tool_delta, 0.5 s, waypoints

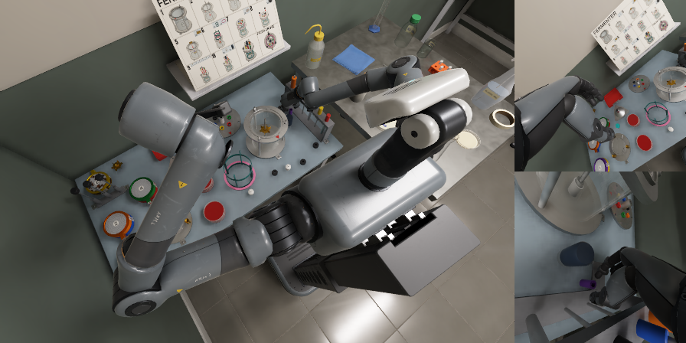R 153 996 793, 23 91 35, -97 23 4, 16, tips 16 24 124, 25 69 125, 6 44 75, -13 40 67. L -169 437 275, 0 100 0, 51 0 -86, 59, tips 17 -9 124, 27 -84 125, 6 -85 125, -16 -86 121. Base. Camera 1043, -2 92 40, 100 2 0

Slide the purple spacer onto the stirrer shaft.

R505503513500500500497t501505500i500497500m500500500r500500500 L500500500500500500501t500500500i500500500m500500500r500500500
